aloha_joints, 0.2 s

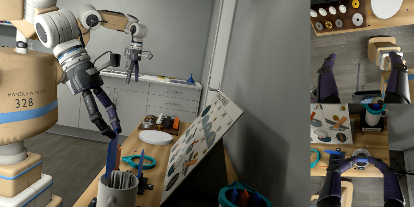R joints 148 43 -123 94 -66 12 -133, 543 -345 1016, 59 4 -81, 7 -100 0, 22, tips 0 -18 146, 0 21 146. L joints 162 -10 131 88 76 66 -61, 370 360 1053, 0 0 -100, 0 -100 0, 126, tips 0 75 146, 0 -74 147. Torso joints 339. Base. Camera 712 -835 1175, -17 97 -18, 97 20 13
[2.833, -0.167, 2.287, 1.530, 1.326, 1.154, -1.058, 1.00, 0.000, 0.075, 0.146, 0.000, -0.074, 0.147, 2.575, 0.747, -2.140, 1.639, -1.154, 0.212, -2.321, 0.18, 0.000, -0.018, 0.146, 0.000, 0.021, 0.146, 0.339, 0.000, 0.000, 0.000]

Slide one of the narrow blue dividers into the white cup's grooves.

[2.833, -0.168, 2.286, 1.531, 1.326, 1.154, -1.059, 1.00, 0.000, 0.075, 0.146, 0.000, -0.074, 0.147, 2.565, 0.756, -2.142, 1.657, -1.147, 0.194, -2.314, 0.06, 0.000, -0.008, 0.142, 0.000, 0.004, 0.141, 0.339, 0.000, 0.000, 0.000]
